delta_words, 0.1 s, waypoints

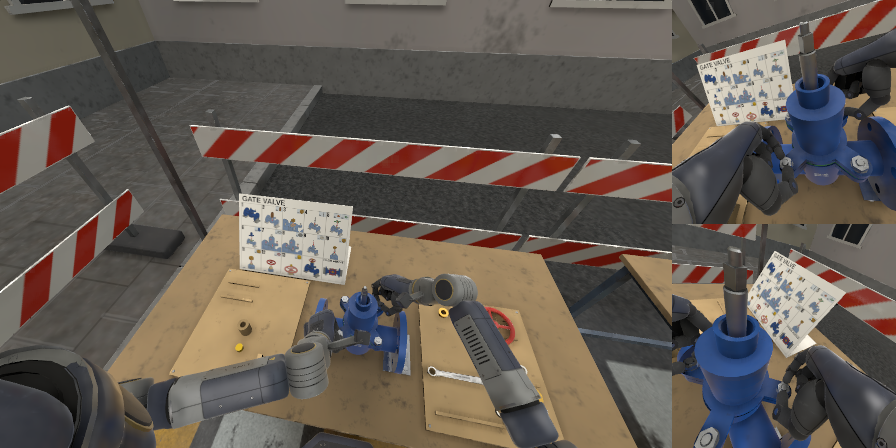R 123 666 349, -30 94 -15, -44 0 90, 4, tips 18 34 106, 18 61 108, 6 44 63, -10 41 57, -22 42 51. L 6 667 268, 33 94 8, 24 0 -97, 4, tips 21 -34 107, 18 -62 108, 6 -44 63, -10 -42 57, -22 -42 51. Base. Camera 1565, 0 70 71, 100 0 0

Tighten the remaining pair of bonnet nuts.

R left 1 down 1 tipaway 0 close 4t504528478i507469474m500500500r501500501l500500500 L right 1 away 1 cw 1 close 4t501470477i508531474m500500500r500500500l501501500 B500500500
